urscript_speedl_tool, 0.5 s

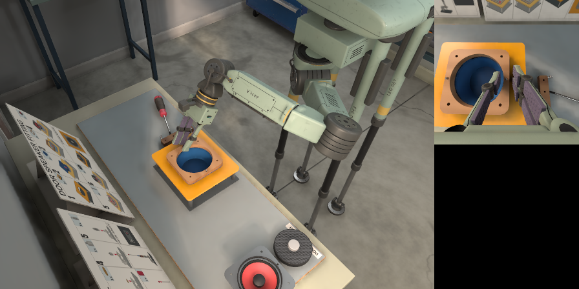R -99 821 723, -44 82 -37, -62 2 78, 24. Base. Camera 921, 0 75 66, 100 0 0

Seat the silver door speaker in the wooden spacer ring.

speedl(in_tool([0.051, -0.074, -0.052, 0.14, 0.03, -0.21]), a=5)
rq_move(118)
set_base([0.000, 0.000, 0.000])
